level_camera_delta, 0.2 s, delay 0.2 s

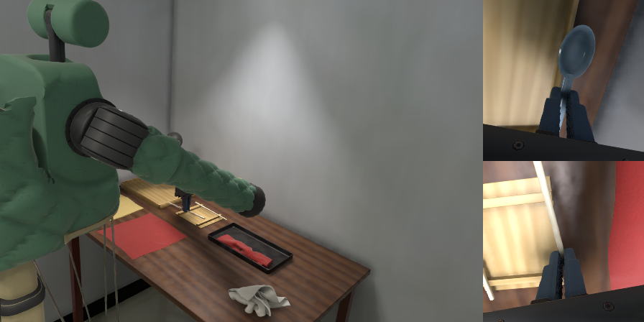R -171 890 1687, 0 100 0, -58 0 -81, 5. L -246 872 2021, 16 97 18, 66 -24 71, 9. Base. Camera 957, 3 35 94, 100 -9 0

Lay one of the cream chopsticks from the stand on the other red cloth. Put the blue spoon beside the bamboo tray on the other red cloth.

R449502463500504500501 L484498477498500501498 B500500500
